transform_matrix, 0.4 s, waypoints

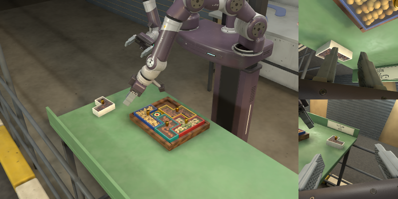R 290 -329 157, 94 32 -7, 32 -85 41, 94. L 538 -42 91, 37 -43 -82, 76 65 0, 38. Base. Camera 1138 909 818, -50 -67 -55, -79 62 -3
right matrix: -0.071 0.321 0.944 0.290 0.408 -0.855 0.321 -0.329 0.910 0.408 -0.070 0.157; gripper: 0.094
left matrix: -0.538 0.756 0.373 0.538 0.620 0.655 -0.432 -0.042 -0.571 -0.001 -0.821 0.091; gripper: 0.038
base: 0.000 0.000 0.000

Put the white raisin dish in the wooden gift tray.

right matrix: -0.072 0.321 0.944 0.290 0.408 -0.854 0.321 -0.329 0.910 0.409 -0.069 0.157
left matrix: -0.692 0.523 0.498 0.564 0.423 0.853 -0.307 -0.110 -0.586 -0.002 -0.811 0.090; gripper: 0.044
base: 0.001 0.001 0.000
